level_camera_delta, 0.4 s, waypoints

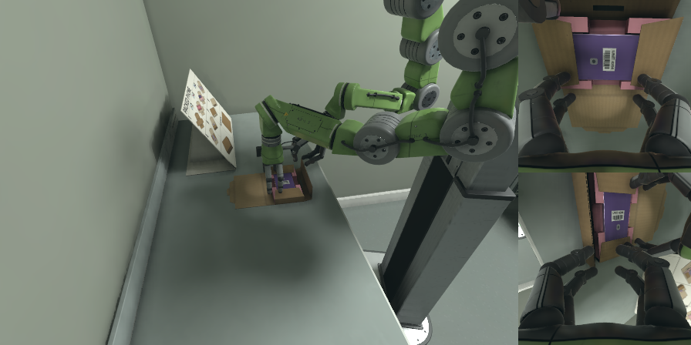R 117 567 781, -52 85 -5, -85 -53 -8, 30, tips 18 -22 146, 18 24 147, -18 24 147, -18 -19 145. L 13 606 717, 0 100 0, 9 0 -100, 97, tips 18 55 146, 18 -57 146, -18 -55 146, -18 55 147. Base. Camera 643, -3 63 78, 100 5 0

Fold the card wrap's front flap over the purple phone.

R555535505500499500501t500498500i500501500m500501500r500497501 L503505498499500500485t501499501i500506501m500500500r500500499 B500500500
